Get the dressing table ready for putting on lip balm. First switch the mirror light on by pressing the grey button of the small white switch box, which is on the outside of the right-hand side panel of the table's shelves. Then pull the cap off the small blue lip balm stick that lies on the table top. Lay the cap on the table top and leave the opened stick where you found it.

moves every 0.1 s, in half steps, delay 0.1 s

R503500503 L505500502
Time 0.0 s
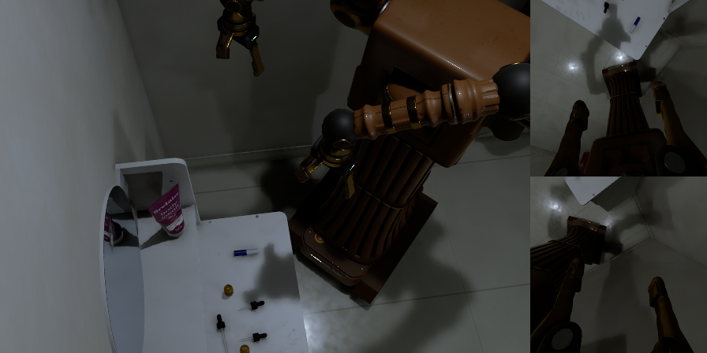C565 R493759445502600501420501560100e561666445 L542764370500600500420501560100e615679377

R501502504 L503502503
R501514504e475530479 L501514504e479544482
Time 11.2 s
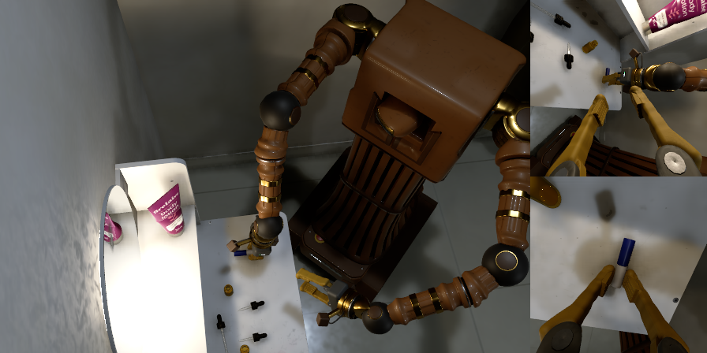C565 R502868360483598497489501599015e520755414 L532828331426544551475412540036e642776330

R548424480481472494500 L478520510
R559422474476466492500 L474522511
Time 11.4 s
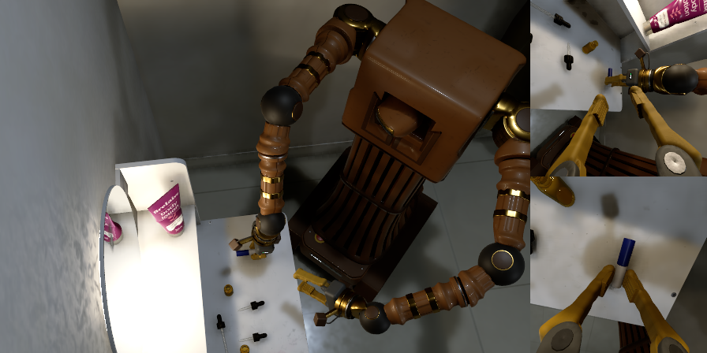C565 R505863358484598493484505599015e520751414 L531830331426544551475412540036e640777331

R567424467475462490500 L474522511
R573428465473462491500 L472522512
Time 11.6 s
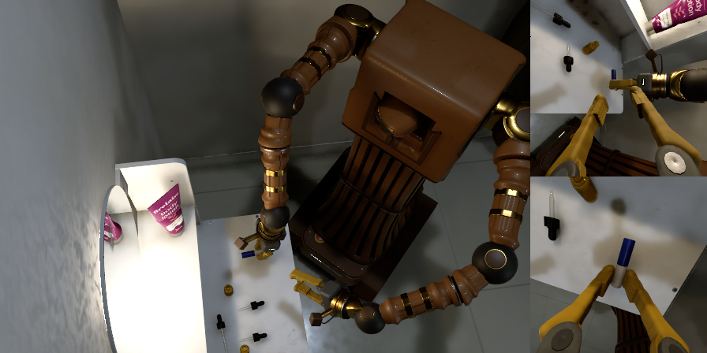C565 R509857356487598485475511596015e521744415 L528832331426544551475412540036e638778332

R577432461473462491500 L475524513
R579436459473462491500 L474524511
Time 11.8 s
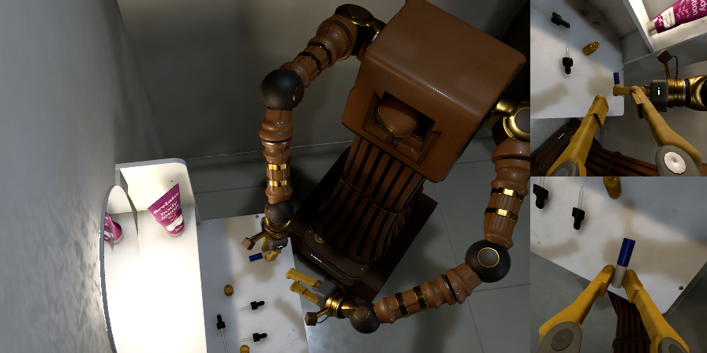C565 R514852353492597477466519592015e520740417 L526834332426544551475412540036e635780333

R574446458476464492500e483508511 L477522513
R565458462478470493500 L481518511
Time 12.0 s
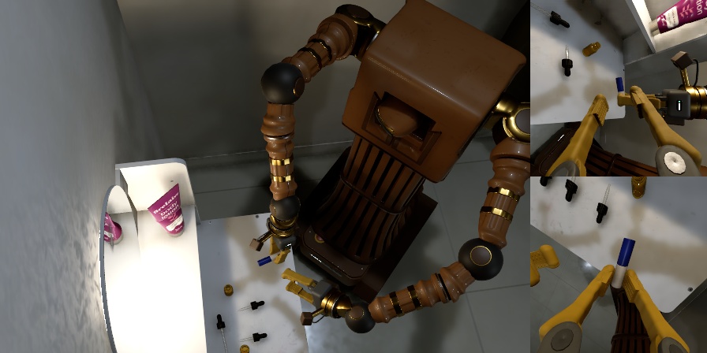C565 R520847350497595470457526587015e520736419 L524836332426544551475412540036e632782335

R547472472483478495500 L489510510
R532484484
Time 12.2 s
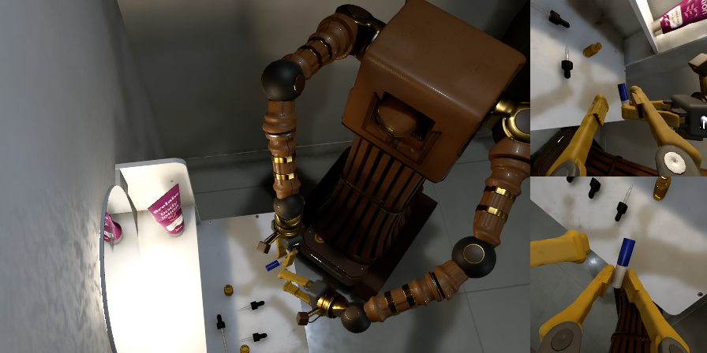C565 R525844346501593464451532581015e520734419 L522838333426544551475412540036e629783336

hold
hold
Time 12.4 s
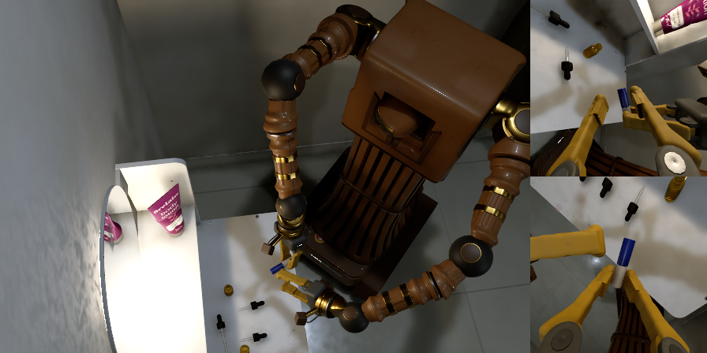C565 R527842345503592462449534579015e521734419 L521838333426544551475412540036e627784337

hold
hold
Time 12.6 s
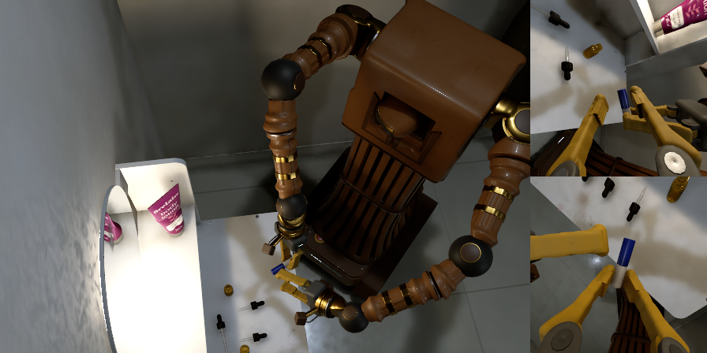C565 R527842345504592462448534578015e520734420 L521838333426544551475412540036e627784337

L496504523
L486510539499502503500
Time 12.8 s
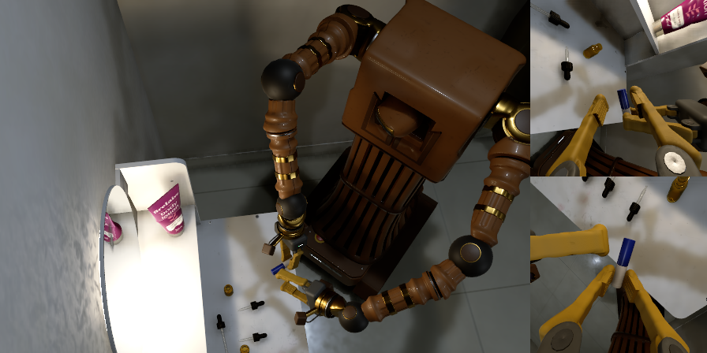C565 R527842345504592462448535578015e520734420 L521838333426544551475412540036e627784337

L483514547497502503500
L485512541497502503500
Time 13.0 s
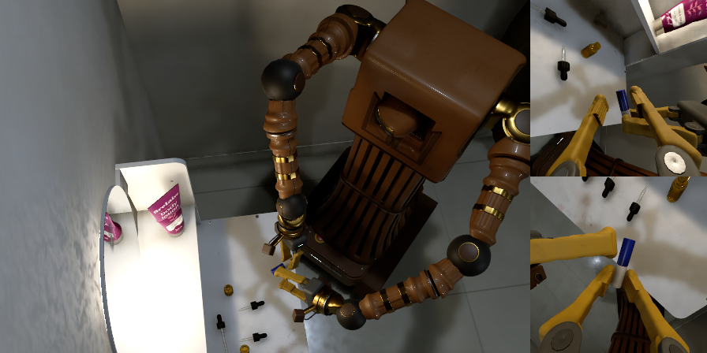C565 R527842345504592462448534578015e520734420 L519839336426544552475412540036e626784338

L492506531
hold
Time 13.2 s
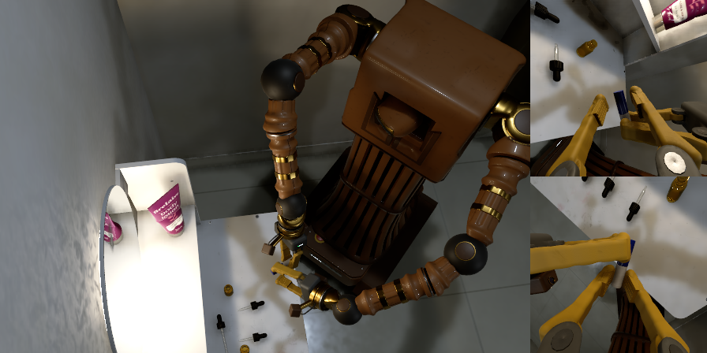C565 R527842345504592462448534578015e520734420 L518841338426544552476412541036e625785339

hold
L505498509
